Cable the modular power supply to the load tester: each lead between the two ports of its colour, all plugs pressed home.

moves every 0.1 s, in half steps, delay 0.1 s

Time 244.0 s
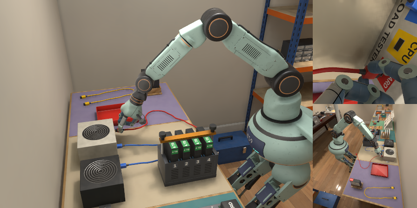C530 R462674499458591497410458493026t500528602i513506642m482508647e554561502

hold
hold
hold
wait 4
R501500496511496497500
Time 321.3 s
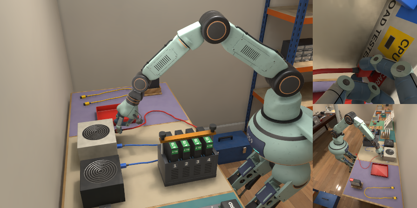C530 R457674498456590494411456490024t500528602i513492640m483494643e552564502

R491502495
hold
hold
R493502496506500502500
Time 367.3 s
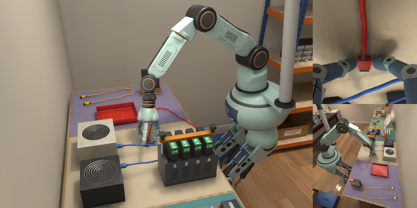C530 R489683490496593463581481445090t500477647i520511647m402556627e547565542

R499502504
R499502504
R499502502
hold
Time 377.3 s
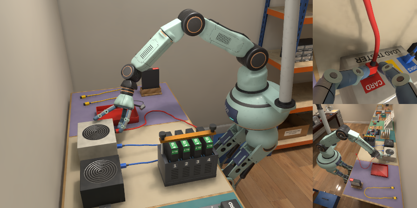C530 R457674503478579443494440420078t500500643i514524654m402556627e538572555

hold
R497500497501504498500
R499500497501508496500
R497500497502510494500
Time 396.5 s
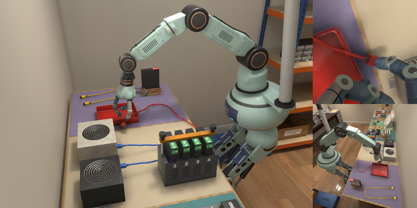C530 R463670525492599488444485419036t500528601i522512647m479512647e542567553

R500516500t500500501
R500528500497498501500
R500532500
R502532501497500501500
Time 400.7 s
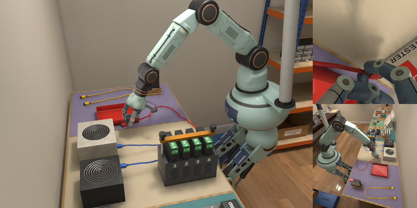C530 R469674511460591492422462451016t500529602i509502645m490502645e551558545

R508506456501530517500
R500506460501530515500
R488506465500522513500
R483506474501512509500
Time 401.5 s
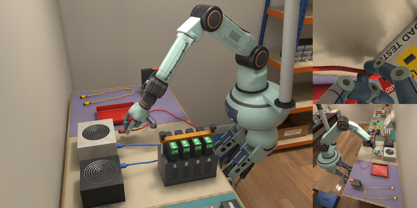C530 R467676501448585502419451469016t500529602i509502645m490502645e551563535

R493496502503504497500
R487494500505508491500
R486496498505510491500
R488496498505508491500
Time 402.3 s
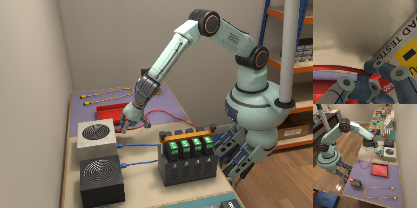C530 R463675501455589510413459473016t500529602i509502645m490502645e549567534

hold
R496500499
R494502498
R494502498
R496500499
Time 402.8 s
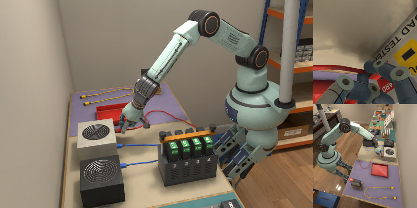C530 R463675500455589510413459473016t500528602i509502645m490502645e548568533

R494498498
R494500498
R492500499
hold
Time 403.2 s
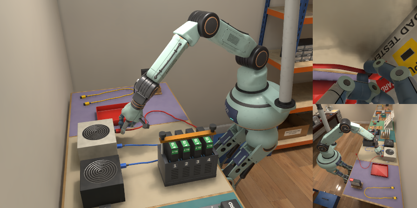C530 R462675500455589510413459473015t500528602i509501645m491501645e548569533

R494498498
hold
hold
R492500499
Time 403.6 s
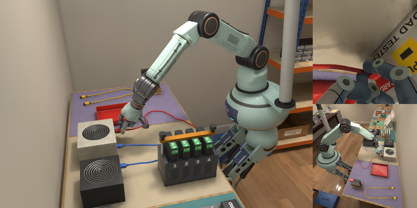C530 R462675500455589510413459473015t500529602i509500645m490500645e548569533

R490500499
R490500499i493503500m507503500
R488500498i489507499m512507499
Ri483511498m517510498
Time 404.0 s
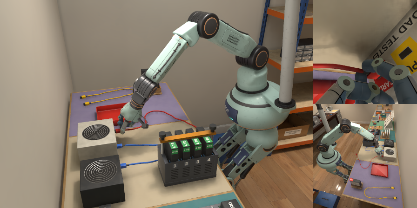C530 R461675500455589510413459473017t500528603i510498645m490498646e548569533

Ri480512496m521511495
Ri477510493m524509492
Ri475508489m527507487
hold
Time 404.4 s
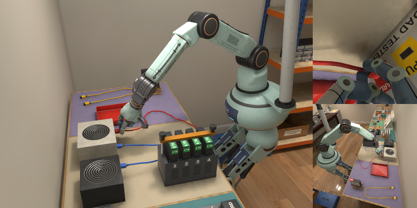C530 R461675500455589510413459473016t500529602i509499647m490500648e548570533

R489496496
R489494494
R487494496
R485496495
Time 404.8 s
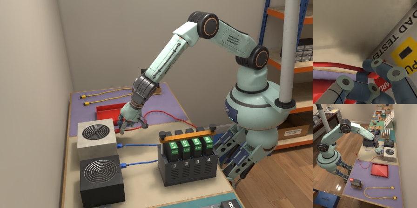C530 R461674500456589511413460473016t500528602i509499647m490500647e548570533

R483496494i493504497m507503496
R481496494i489507494m512505493
Ri486513493m515510493
Ri484514492m519512491
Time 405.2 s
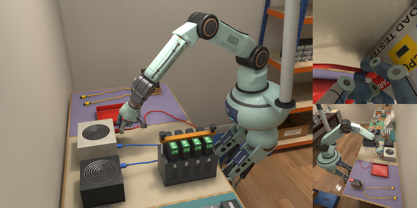C530 R460674499456589511413460473017t500528602i510496643m490497644e547570533

Ri482512493m521510491
Ri479511494m523509491
hold
hold
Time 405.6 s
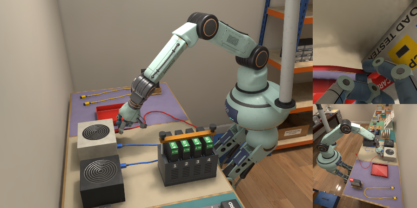C530 R460674499456589511413460473016t500529602i510499644m491499644e547570533

hold
R488498498
R486500498
hold
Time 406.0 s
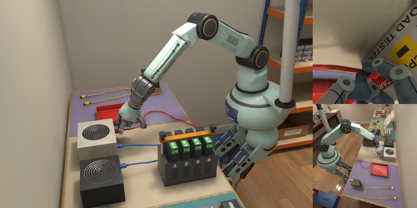C530 R460675499456589510413460473016t500528603i510498644m490499644e547571533

R484498497
R480498496
R480498496
hold
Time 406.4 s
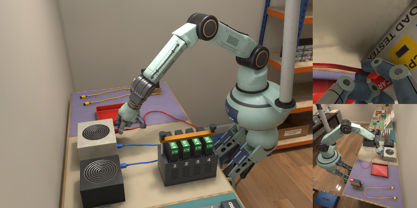C530 R459674499456589510413460473016t500529602i510497644m490497644e547571533

hold
R480498496
hold
R478498495
R478500495
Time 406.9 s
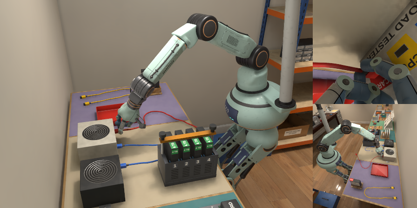C530 R459674499456589511413460473017t500528603i510495643m490496644e546572533

R478500495
hold
hold
R487500496
R492500498
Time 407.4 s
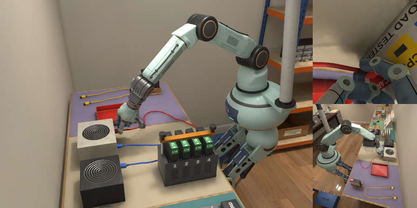C530 R459674499456589511413460473017t500529602i510495643m490495643e546572533

R498500499
R502500501
R502500501
R504500501
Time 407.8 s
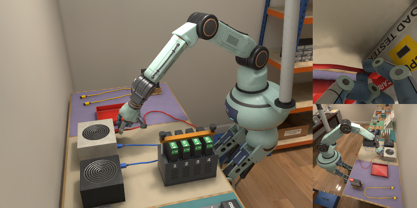C530 R460675500455589510413459473016t500528602i510500645m491501645e547570533

R504500499
R503498499
hold
hold
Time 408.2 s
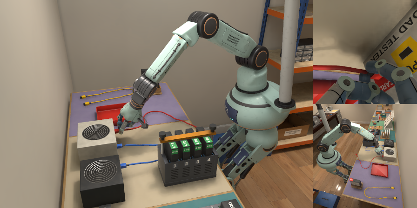C530 R461675500455589510413459473017t500528602i510505646m491505646e548569533

R498498499
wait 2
R500498500
R503498499
R503498499
hold
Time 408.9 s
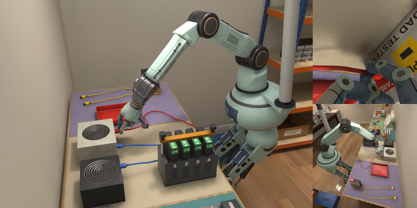C530 R462675500455589510413459473018t500528603i510506647m490507647e548569533

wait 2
Ri512507499m487508500
Rm489507498
Ri511507498m489507498
Ri512507498m487508498
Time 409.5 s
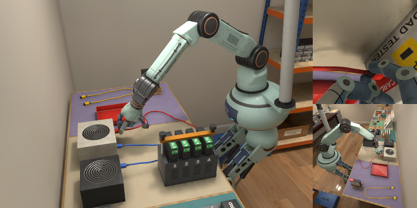C530 R462674500455589510413459473030t500529602i517511645m483511645e548569533

Ri506503501m493504501
Ri502500502m498500502
Ri498498503m503497503
Rm504496501
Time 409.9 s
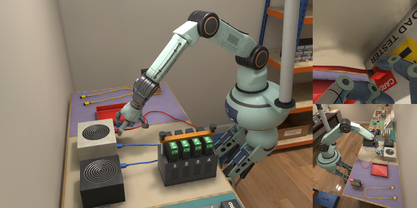C530 R462674500455589510413459473041t500529602i524514646m475516646e548569533

hold
hold
R515480505
R531456508500498500500
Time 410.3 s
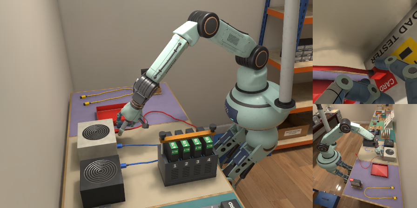C530 R462674500455589510413459473036t500529602i522513647m479513646e549567534

R545438511500494500500
R553434513499486497500
R560452517500470494500
R567476522499456491500
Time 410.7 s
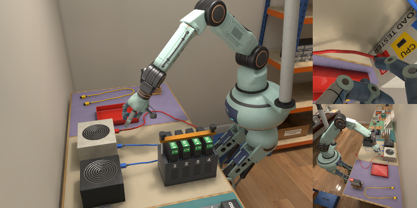C530 R472661502455589506415459466036t500528602i522513647m479513646e559553540

R568492524499446489500
R568496524501442490500
R570500523502440488500
R568500522504440489500
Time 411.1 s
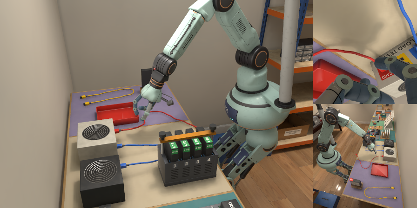C530 R488659507463592489433465434036t500528603i522513647m479513646e567543549

R568500522504440489500
R569502520506440489500
R567502520508440490500
R568500518508438490500
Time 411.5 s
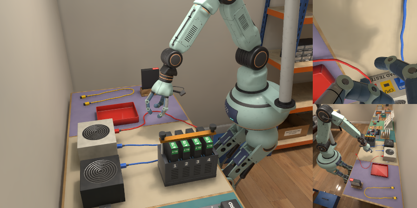C530 R504660511478595478467471410036t500529602i522513647m479512646e572538554

R568500518508438490500
R568502518509438492500
R566502515510440495500
R567504514510440495500
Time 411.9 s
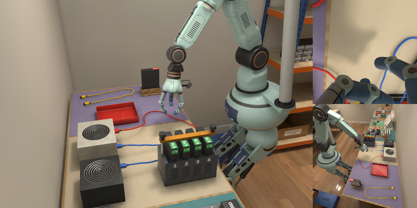C530 R519660515494597477510478403036t500528603i522513647m479512646e576535557

R569512514512438496500
R567520514511438497500
R561530512511442497500
R556538510511444499500
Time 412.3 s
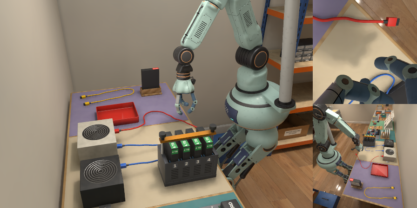C530 R534663519505599485552485416036t500529602i522513647m479512646e578535556

R554542509508452501500
R551542510506464500500
R543534510504480501500
R532526506502490501500
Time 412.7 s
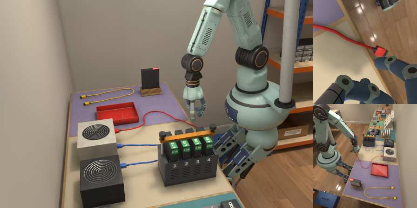C530 R546672521508599493576489436036t500528603i522513647m479512646e577536553

R518516504
hold
hold
hold
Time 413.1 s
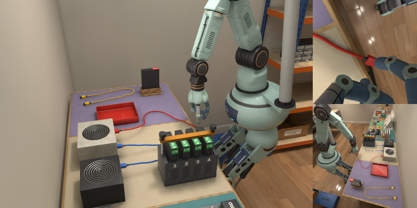C530 R549675522508599493578490438036t500529602i522513647m479512646e576536552

R507512492503496503500
R512524483508492509500
R515532480509490511500
R514534482509488511500
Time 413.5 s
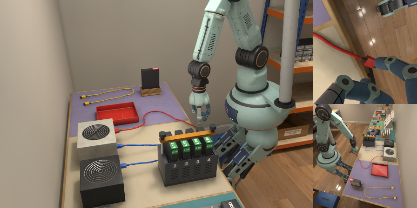C530 R550678520504600498581495441036t500528602i522513647m479512646e575538547

R510532489507490511500
R504524493504494508500
R503514497
R500504500500498500500
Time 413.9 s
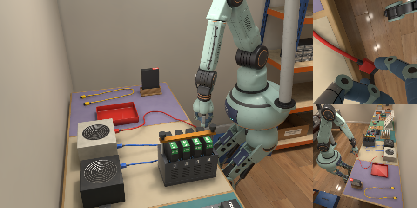C530 R552685518497600502584503446036t500528603i522513647m479512646e573542542

hold
hold
R500506500
R499514502500498500500
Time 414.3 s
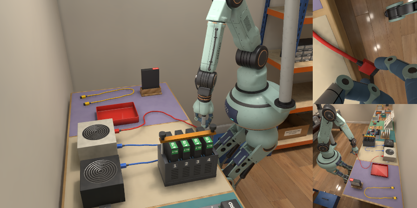C530 R552685518497600502585503447036t500529602i522513647m479512646e572542542

R497516501
R497512501500498500500
R499508502
hold
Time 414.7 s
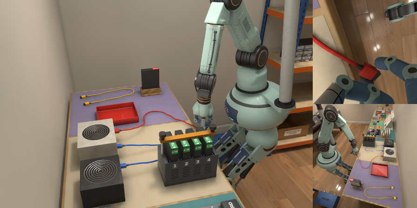C530 R551688518498600502585503448036t500528603i522513647m479512646e570544540

hold
hold
Ri495497501m505497501
Ri489494495m511494495
Ri489494495m511494495
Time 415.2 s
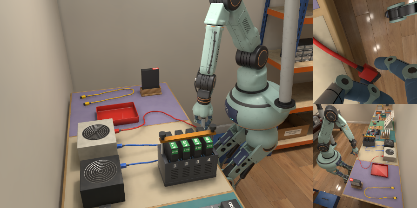C530 R551688518497600502585503448033t500529602i520512647m481511647e570544540

Ri489494495m510494495
Ri489495495m511495495
Ri489496495m511496495
Ri489498495m511498495
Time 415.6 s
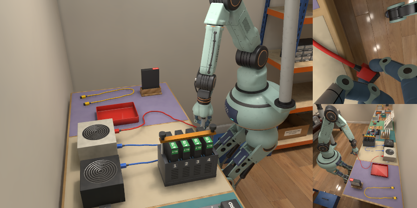C530 R551688518497600502585503448025t500528602i516506645m485506644e570544540

Ri489499495
hold
hold
hold
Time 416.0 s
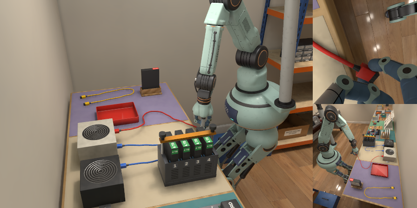C530 R551688518497600502585503448025t500528603i515505644m485506644e570544540

R513502506499486502500
R523506512499474504500
R525510513499472504500
R522514509499476502500
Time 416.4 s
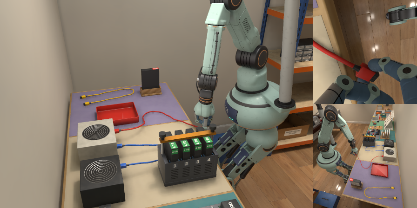C530 R554689520495600501591505459025t500529602i515505644m485506644e571543540

R513510506
R505504504500496500500
hold
hold
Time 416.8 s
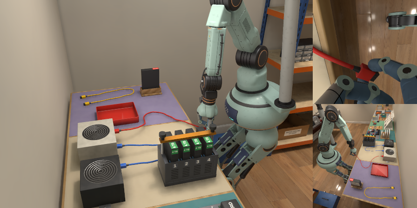C530 R557691521495600501594505467024t500528603i515505644m485506644e571544539

hold
hold
Ri502502499m499502499
Ri505503499m495503499
hold
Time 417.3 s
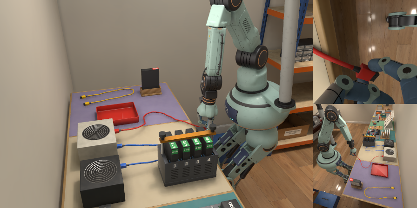C530 R557691521495600501594505467026t500529602i516506644m484506644e571544539

Ri505503499m495503499
Rt500500499i505504501m494504501
Ri503504503m497503503
Ri500502502m501502502
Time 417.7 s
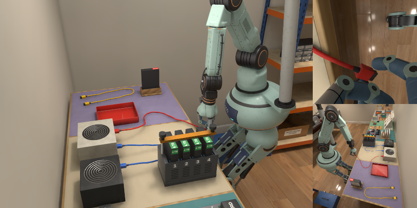C530 R557691521495600501594505467035t500528602i522510643m478510643e571544539

Ri499501502m502501502
Rt500500501i498501501
Ri499501501m500501501
hold
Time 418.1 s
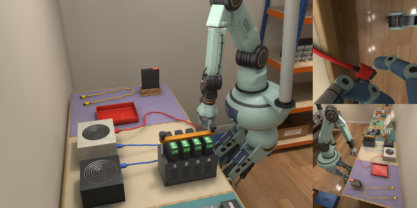C530 R557691521495600501594505467036t500529602i522512646m479512646e571544539

hold
R492494499500504500500
R483488501500508500500
R480488504501510498500
